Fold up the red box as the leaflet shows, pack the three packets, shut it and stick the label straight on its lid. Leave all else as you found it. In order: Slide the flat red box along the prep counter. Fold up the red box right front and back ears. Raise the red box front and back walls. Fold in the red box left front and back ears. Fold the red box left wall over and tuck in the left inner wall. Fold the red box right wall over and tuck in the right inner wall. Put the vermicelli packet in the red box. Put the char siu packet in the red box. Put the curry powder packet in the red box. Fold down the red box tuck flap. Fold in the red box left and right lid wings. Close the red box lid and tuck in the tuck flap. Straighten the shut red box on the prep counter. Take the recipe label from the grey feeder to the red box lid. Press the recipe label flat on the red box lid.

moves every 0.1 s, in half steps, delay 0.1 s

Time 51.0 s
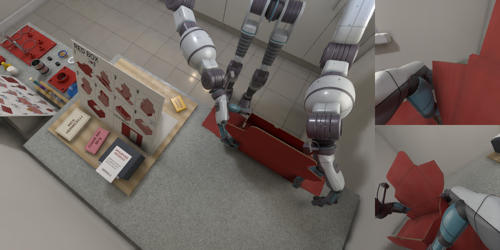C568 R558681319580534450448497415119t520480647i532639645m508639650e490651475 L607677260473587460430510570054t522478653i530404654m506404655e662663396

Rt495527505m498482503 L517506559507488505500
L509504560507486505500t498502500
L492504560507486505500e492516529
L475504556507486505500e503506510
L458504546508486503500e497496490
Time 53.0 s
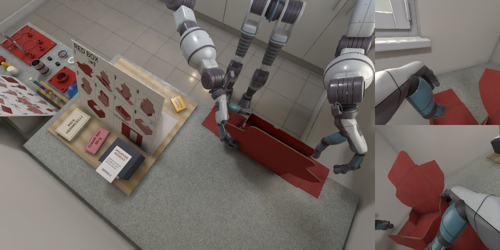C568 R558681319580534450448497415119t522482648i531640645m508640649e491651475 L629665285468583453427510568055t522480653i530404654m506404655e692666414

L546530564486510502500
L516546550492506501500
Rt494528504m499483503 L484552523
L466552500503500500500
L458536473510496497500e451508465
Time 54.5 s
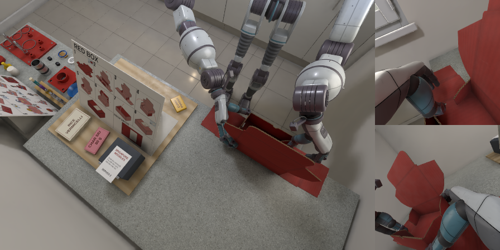C568 R557681320580534450448497415119t522483648i532641644m508640649e490651475 L607678296492599490418499557056t523481654i530404654m506404655e659665400

L500500517t500506500
Rt498532505 L514502483491502506500t499502500
L522504455477504516500t498499500
L525506440469506520500t498497500
Rt497532504 L526498442469506520500t498496500
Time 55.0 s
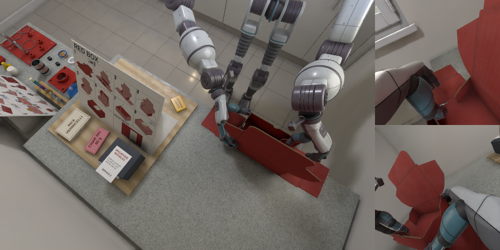C568 R558681320580534450448496415119t523483649i531641644m508641649e490651475 L610679290487597481419501559060t523485653i530405654m506404655e663665401

L530462465478504514500t498496500e544500507
Rt496531504 L536426491484504508500t499496500e544496499
L551438531480506508500e571512542
L569484568471510509500e608530600
L578514580465512512500t500499500e628528634
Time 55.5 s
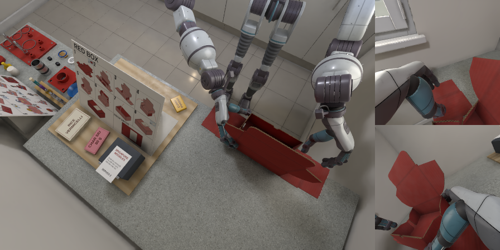C568 R558681319580534450448496415119t523483649i531641644m508641649e490651475 L621668292476590463422506563055t521480654i530405654m506404655e680668411

Rt495530504 L576526566464514514500e627514639
L566546527464514514500e609498620
L560570491465512512500e586492597
Rt494529504i500483506m500483503 L556584469465512512500e561490577
L555590463464512514500e536496567
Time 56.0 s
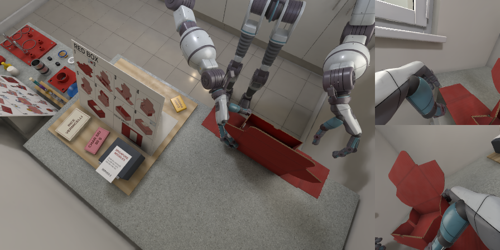C568 R558681319580534450448497415119t522484649i531642644m508641649e490651475 L637680296462571441429519568055t521480654i530405654m506404655e705668438

L555588460462512512500e506504558
L551584462465512512500
L532556479478508507500
Rt494529504 L512528494492504504500
hold
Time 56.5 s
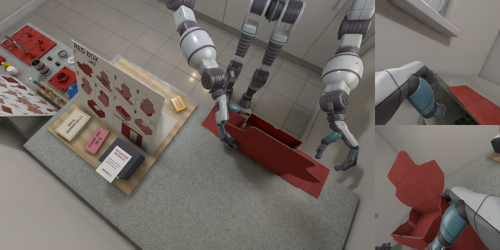C568 R558681319580534450448497415119t522483649i532641644m508641649e490651475 L646694288451553430433529569055t521480654i530405654m506404655e703670448

hold
L502504501
Rt494530504
L500504500
L500504500
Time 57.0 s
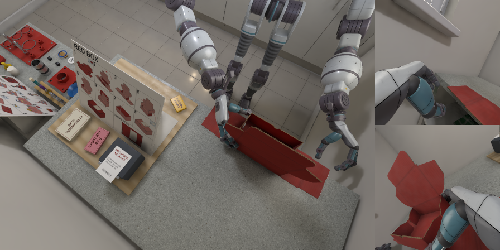C568 R558681319580534450448497415119t522483649i532641644m508641649e491651475 L646695288451553430433529568055t521480654i530405654m506404655e703670448

hold
hold
L487498481
Rt493531504i499483506 L475494463
L467490453e485500448
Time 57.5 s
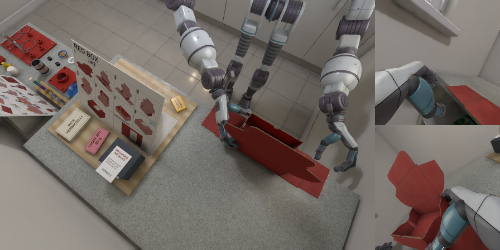C568 R558681319580534450448497415119t521483649i532642644m508641649e491651475 L644694285451553430433529568055t521480654i530405654m506404655e700671445

L471484455502502501500e495496448
L477460467505502506500e514488449
L482438477512500511500e533478450
Rt493530504 L479432488521498515500e546470442
L476438493530498516500
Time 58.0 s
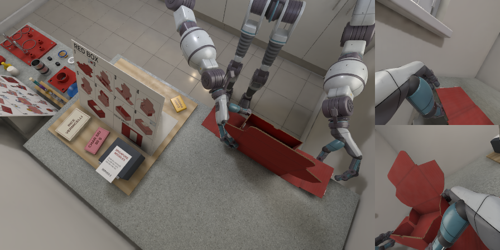C568 R558681319579534449447497415119t521483649i531642644m508641649e491652476 L638683277448554434431518570054t520480653i530405654m506404655e704667431

L472448498536498515500
L470448498536498515500t503499500
L463454504538498515500
Rt492529504i501483506 L457460506540498513500t504499500e486482434
L444464510539500510500t504499500e471484430
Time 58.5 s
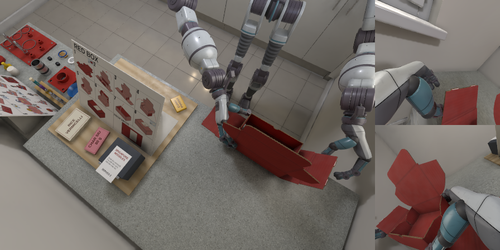C568 R558681319579533448446497416119t521483649i532642644m508641649e493653476 L629671279440564452429486569053t521479653i530405654m506404655e706661415

L435470516540500509500t503500500e454490433
L432474520540500509500t502501500e441494434
L432478520540500506500e437492436
L433488519540500506500t500502500e432492440
Rt495522504i499488504m499487502 L434494517538500505500e430490446
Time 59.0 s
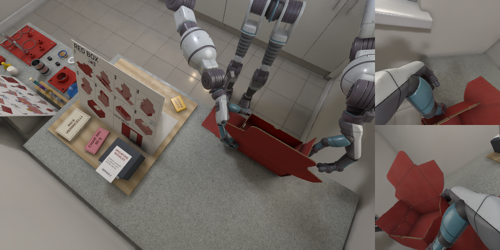C568 R558681319580533450447497415119t520483648i532641644m508641649e491651475 L612665284435572475431458559050t523476653i530405654m506404655e692659400

Rt498507502i500496502m500496501 L434514524533498506500t499505500e433500467
Rt499500500i501500500m500501500 L432524530522496503500t498509501e439508489
Rt500500499i500501500 L446532528510496497500t498508501e461512504
Rt499500499i500500499m500501499 L465526519496498488500t498502501i500501500m500502500
Ri499500499 L483528510487500476500t498495500i500505500m500501500
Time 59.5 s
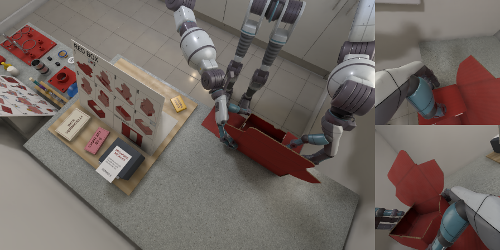C568 R558682319580534450448497415119t522480647i533645643m509643649e491651475 L599670291436575484429450550056t523481653i530406654m506403655e680660396

Rt499498499i499502498m500503497 L487532505482502470500m500501500
Rt497498499i500502498m500503497 L489534502481502467500t498494500i500504500
Rt495499499 L493536500483502466500t499499500i500499500
Rt495501500i500500499 L494534498484502467500t500495499i500504499m500502499
Rt499502500 L497534498486500471500i500505499m500503499e498494489
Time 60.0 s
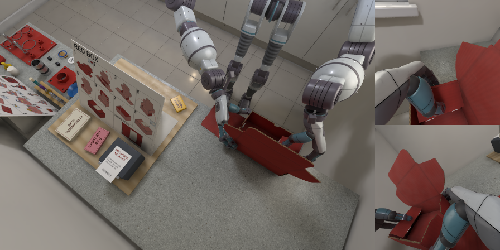C568 R558682319580534450448497415119t518476645i533647640m509647645e491651475 L597677291459587473420480557049t522476653i530409654m506404654e680660395

Ri500500501m500499501 L501528496490500476500t500495499i500504500
Rt502502501i500499501 L502526494492500480500t499497500
Rt503495498i497504499m497499499 L502522494494500484500t499497500m500501500
Rt503498500i497503498m497497500 L503518495498500486500t499497500i500502500m500502501
Rt502503502i498501500m498496501 L505514496500500490500t499497500
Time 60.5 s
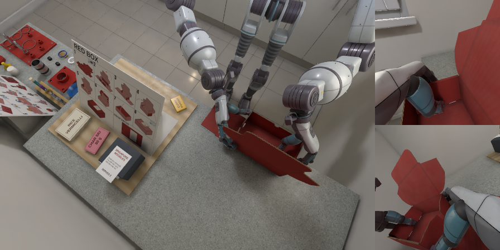C568 R558682319580534450448497415119t520473643i530651638m507645645e491651475 L598683289475591467418498558040t522471653i530414654m506407654e679658392

Rt500508504i500497502m499496502 L505508496502500494500t499497500i500502500m500502500
Rt500509504i500496502 L505506496503500495500t500496500i500502500m500503500
Rt499508503 L503502495503500495500t500496499i500503499
Rt499508503m500496501 Lt500495499i500503499m500503499
Rt499509503i500497501m500495501 Lt500494499i500504500m500503500
